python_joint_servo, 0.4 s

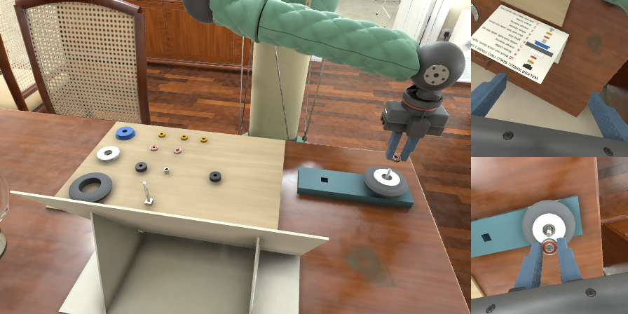R joints 83 4 -93 73 -96 84 -105, 833 206 129, 0 0 -100, 10 99 0, 21. L joints 94 31 -69 83 87 -86 53, 934 76 512, 30 -33 -90, 5 94 -33, 110. Torso joints 682. Camera 1414 -126 578, -77 -5 -64, -7 100 1
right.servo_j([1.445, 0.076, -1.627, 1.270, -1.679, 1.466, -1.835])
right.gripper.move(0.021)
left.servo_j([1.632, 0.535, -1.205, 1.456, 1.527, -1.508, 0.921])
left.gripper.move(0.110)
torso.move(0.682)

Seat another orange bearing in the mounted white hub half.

right.servo_j([1.420, 0.072, -1.643, 1.256, -1.697, 1.442, -1.840])
right.gripper.move(0.015)
